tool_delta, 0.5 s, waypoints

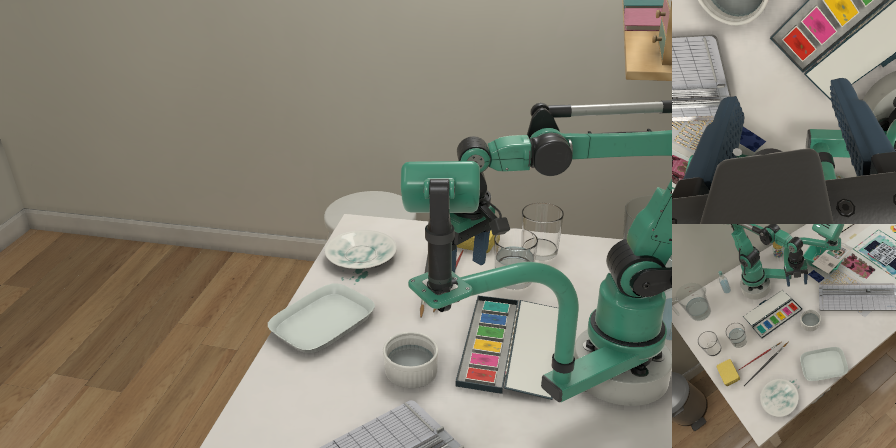R 143 601 896, -5 100 3, 78 2 63, 56. Camera 819, -4 50 87, 100 8 0

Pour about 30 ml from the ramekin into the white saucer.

R506484528505512459490
